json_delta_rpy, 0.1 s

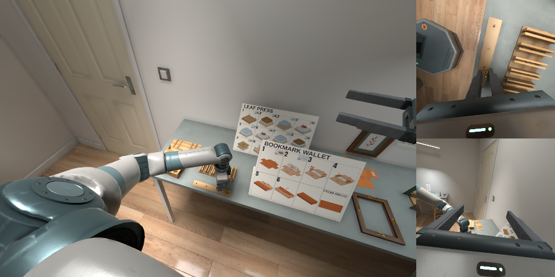R 659 -61 574, 11 99 -10, 99 -11 0, 128. L 549 246 32, 0 0 -100, 82 58 0, 20. Base. Camera 126 44 833, 60 39 -70, 54 -84 0

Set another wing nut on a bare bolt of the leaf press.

{"left": {"position": {"x": -0.1, "y": 0.5, "z": -0.4}}}
